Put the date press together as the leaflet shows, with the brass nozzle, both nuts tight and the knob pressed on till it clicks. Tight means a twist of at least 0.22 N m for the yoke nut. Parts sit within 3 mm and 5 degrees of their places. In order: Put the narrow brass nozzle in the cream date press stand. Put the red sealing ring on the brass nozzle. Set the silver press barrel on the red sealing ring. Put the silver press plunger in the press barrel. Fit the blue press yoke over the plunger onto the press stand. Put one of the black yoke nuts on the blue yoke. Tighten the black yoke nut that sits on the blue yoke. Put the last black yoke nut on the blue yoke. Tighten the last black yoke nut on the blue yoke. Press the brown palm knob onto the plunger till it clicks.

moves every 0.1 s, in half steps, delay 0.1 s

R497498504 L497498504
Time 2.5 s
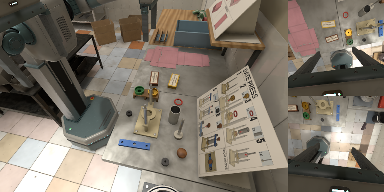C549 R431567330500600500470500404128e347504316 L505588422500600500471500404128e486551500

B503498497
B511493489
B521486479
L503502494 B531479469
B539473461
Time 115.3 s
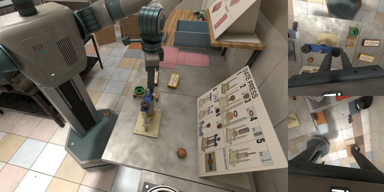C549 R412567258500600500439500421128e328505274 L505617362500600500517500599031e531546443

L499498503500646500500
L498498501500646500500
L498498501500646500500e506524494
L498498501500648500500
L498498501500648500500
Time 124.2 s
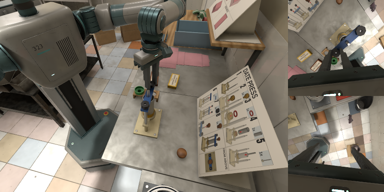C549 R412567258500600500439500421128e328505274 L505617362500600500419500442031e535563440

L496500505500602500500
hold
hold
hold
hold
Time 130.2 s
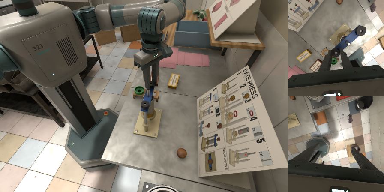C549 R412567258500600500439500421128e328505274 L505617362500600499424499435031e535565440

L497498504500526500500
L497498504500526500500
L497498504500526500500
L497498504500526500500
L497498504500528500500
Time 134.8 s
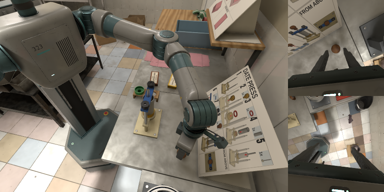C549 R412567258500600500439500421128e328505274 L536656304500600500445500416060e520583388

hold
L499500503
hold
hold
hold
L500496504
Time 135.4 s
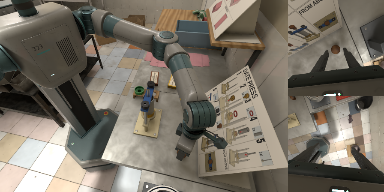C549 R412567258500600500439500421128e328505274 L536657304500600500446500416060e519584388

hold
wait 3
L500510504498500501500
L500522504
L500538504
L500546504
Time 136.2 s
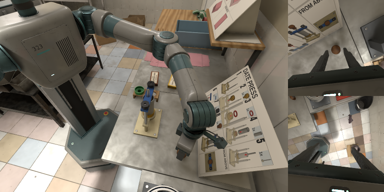C549 R412567258500600500439500421128e328505274 L536659305500600500446500416060e520585389

L499544503
L499536503
hold
hold
hold
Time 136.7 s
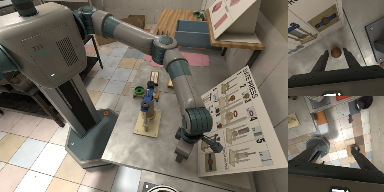C549 R412567258500600500439500421128e328505274 L537666305500600500446500416060e519589388

L499500503500500500470
hold
hold
hold
hold
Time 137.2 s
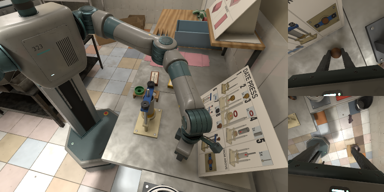C549 R412567258500600500439500421128e328505274 L537667305500600500446500416040e519589388

hold
L497476504
L497452506
L489416517
L479392532
L464378547
L454376562
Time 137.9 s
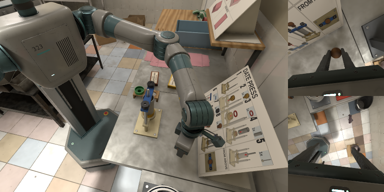C549 R412567258500600500439500421128e328505274 L535656306500600499446500416040e521583391

L447378570e529428561
L445380574
L444380572
L444380572
L443378570
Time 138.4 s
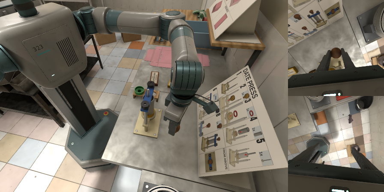C549 R412567258500600500439500421128e328505274 L525631319501600499446500416040e528569405

L441380571
L439384575501502502500
L435394581
L430418589
L428448592
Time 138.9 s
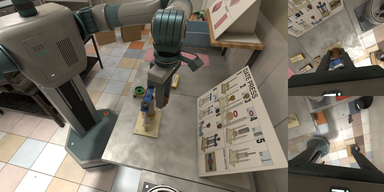C549 R412567258500600500439500421128e328505274 L512606335501600499446499416040e530554419

L439484579
L455508559
L475516534
hold
L495504507
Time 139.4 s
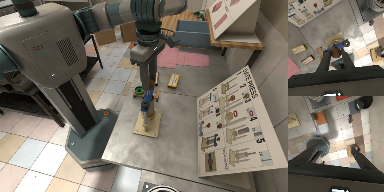C549 R412567258500600500439500421128e328505274 L502603348500600499446499416040e532554426

hold
L497498504
hold
L499500503
L501506502502500499500
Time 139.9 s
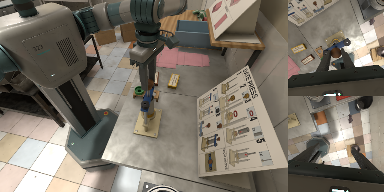C549 R412567258500600500439500421128e328505274 L502604348500600499446499416040e532554426

L500510500
L500512500e501500497
L499510503
L499510503
L497510504
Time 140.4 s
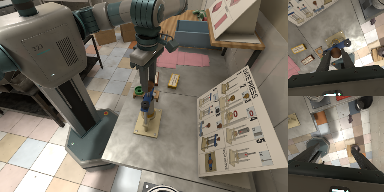C549 R412567258500600500439500421128e328505274 L502606348500600500446501416040e532554426

L499512503
L499512503
L499512503
L499510503
L499510503
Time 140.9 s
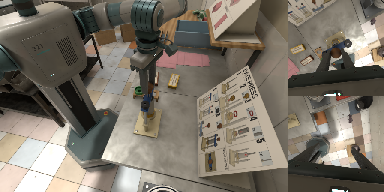C549 R412567258500600500439500421128e328505274 L502609348500600500446500416040e532555426

L499508503
hold
L502506504
hold
hold
L499498503500500500500
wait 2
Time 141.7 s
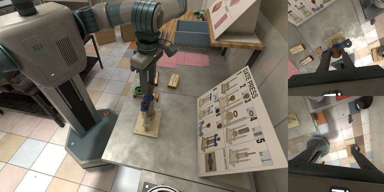C549 R412567258500600500439500421128e328505274 L502609348500600500446500416040e532556426

hold
hold
hold
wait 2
L499498503500500500520
hold
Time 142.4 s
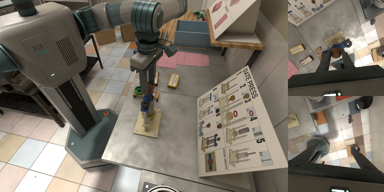C549 R412567258500600500439500421128e328505274 L502609348500600500446500416040e532556426

hold
hold
L499496503
L499482503
L500464504
L499430503e489456497
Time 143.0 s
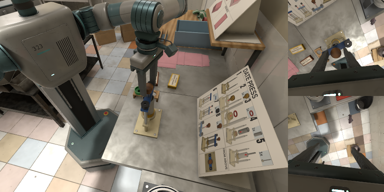C549 R412567258500600500439500421128e328505274 L502608348500600500446500416060e532555426

L491404505e480422502
L468390508e474410498
L441396517e472414495
L411420524e473432488
L390444529e474444482
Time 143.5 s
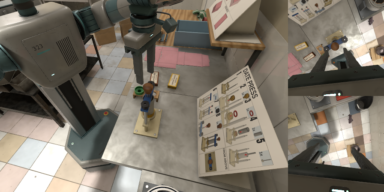C549 R412567258500600500439500421128e328505274 L498591349500600500446500416060e528542426

L384464530e476454477
L388472530e478460476
L409480525e481468478
L433486519e486478483
L463492511
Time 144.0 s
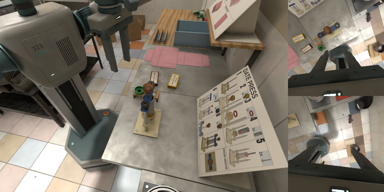C549 R412567258500600500439500421128e328504274 L475582354501600500446500416060e522530422

hold
hold
hold
hold
hold
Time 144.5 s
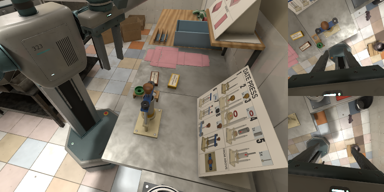C549 R412567258500600500439500421128e328505274 L472582355500600500446500416060e522529422

hold
hold
hold
hold
hold
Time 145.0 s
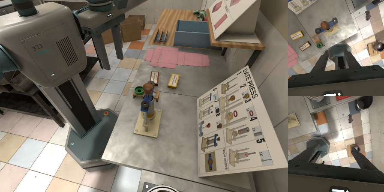C549 R412567258500600500439500421128e328505274 L471582355500600500446500416060e522529421

hold
hold
hold
hold
hold
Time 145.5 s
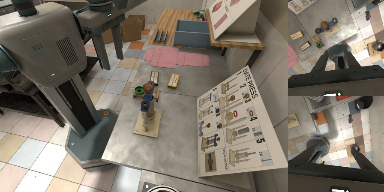C549 R412567258500600500439500421128e328505274 L471582355500600500446500416060e522529421

done
